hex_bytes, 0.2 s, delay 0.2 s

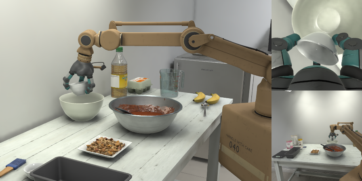R -244 363 1496, -21 97 12, -1 12 -99, 80, tips 0 -50 119, 42 24 119, -46 27 119. Camera 509, 0 25 97, 100 -2 0

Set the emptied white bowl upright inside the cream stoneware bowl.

83A8168B280080080081D800800800800800800800800800
